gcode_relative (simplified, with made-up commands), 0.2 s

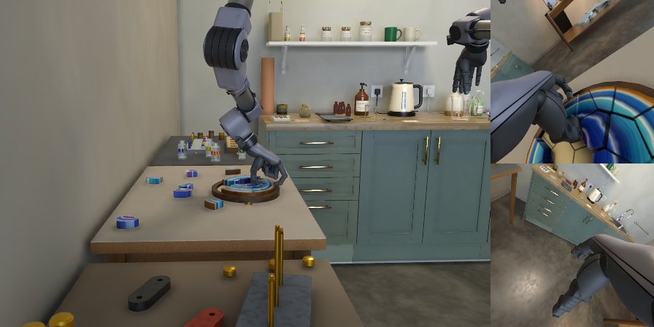R 344 -358 303, 0 0 -100, 100 0 0, 96, tips 15 -12 123, 26 105 124, 5 106 125, -16 106 122, -40 102 103. L 120 217 14, 0 0 -100, -34 94 0, 18, tips 15 -23 108, 23 -68 109, 5 -44 63, -12 -42 56, -28 -40 52. Base. Camera -1265 -20 375, 96 21 -20, 22 -98 0

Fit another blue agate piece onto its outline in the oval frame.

T2 G91 G1 X0.0 Y0.0 Z0.0 A0.0 B0.0 C0.0 S2.9
T2 M100 (thumb) -0.3 1.7 0.7
T2 M100 (index) 0.0 -2.0 1.1
